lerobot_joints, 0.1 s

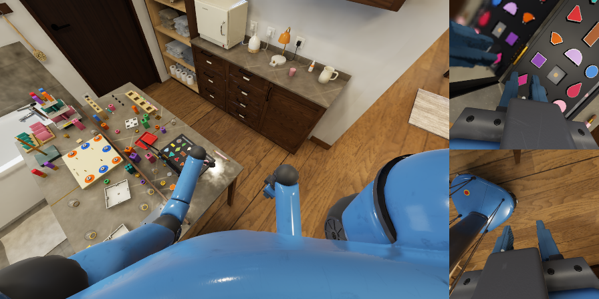R joints 11 -23 135 0 -108 -46, 295 -259 158, 8 -2 -100, 57 -82 6, 42. L joints -24 14 77 -17 -91 90, 511 96 53, 12 27 -96, 92 -40 0, 22. Torso joints 828. Base. Camera 99 -13 890, 53 -10 -84, -18 -98 0
{"right_j1.pos": 11.2, "right_j2.pos": -22.8, "right_j3.pos": 135.4, "right_j4.pos": -0.2, "right_j5.pos": -108.1, "right_j6.pos": -46.3, "right_grip.pos": 44, "left_j1.pos": -23.9, "left_j2.pos": 14.0, "left_j3.pos": 76.9, "left_j4.pos": -16.9, "left_j5.pos": -91.0, "left_j6.pos": 90.1, "left_grip.pos": 24, "t1.pos": 827.8, "forward.pos": 0.0, "left.pos": 0.0, "turn_left.pos": 0.0}

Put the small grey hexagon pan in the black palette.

{"right_j1.pos": 11.1, "right_j2.pos": -22.8, "right_j3.pos": 135.4, "right_j4.pos": -0.2, "right_j5.pos": -108.1, "right_j6.pos": -46.2, "right_grip.pos": 44, "left_j1.pos": -20.4, "left_j2.pos": 13.2, "left_j3.pos": 87.4, "left_j4.pos": -13.8, "left_j5.pos": -97.7, "left_j6.pos": 72.0, "left_grip.pos": 38, "t1.pos": 827.8, "forward.pos": 0.2, "left.pos": 0.0, "turn_left.pos": 0.0}
